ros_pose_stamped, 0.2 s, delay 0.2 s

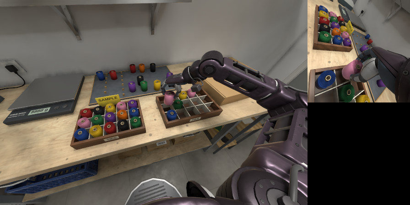R 443 -189 138, 7 6 -100, 71 70 9, 40, tips 13 13 105, 20 65 105, 5 65 105, -8 36 47, -18 35 43. Base. Camera 127 -24 457, 66 -18 -73, -27 -96 0
pose: {position: {x: 0.4433, y: -0.1885, z: 0.1379}, orientation: {x: 0.385, y: 0.922, z: 0.041, w: 0.018}}
gripper: {position: 0.0400}
thumb: {thumb_x: 0.0128, thumb_y: 0.0128, thumb_z: 0.1047}
index: {index_x: 0.0200, index_y: 0.0655, index_z: 0.1051}
middle: {middle_x: 0.0053, middle_y: 0.0653, middle_z: 0.1054}
ring: {ring_x: -0.0081, ring_y: 0.0355, ring_z: 0.0472}
little: {little_x: -0.0183, little_y: 0.0349, little_z: 0.0427}
base: {forward: 0.0000, left: 0.0000, turn_left: 0.000}

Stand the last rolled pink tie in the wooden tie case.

pose: {position: {x: 0.4416, y: -0.1879, z: 0.1282}, orientation: {x: 0.383, y: 0.923, z: 0.041, w: 0.015}}
gripper: {position: 0.0254}
thumb: {thumb_x: 0.0140, thumb_y: 0.0287, thumb_z: 0.1023}
index: {index_x: 0.0191, index_y: 0.0576, index_z: 0.1041}
middle: {middle_x: 0.0053, middle_y: 0.0582, middle_z: 0.1040}
ring: {ring_x: -0.0082, ring_y: 0.0348, ring_z: 0.0478}
little: {little_x: -0.0180, little_y: 0.0349, little_z: 0.0426}
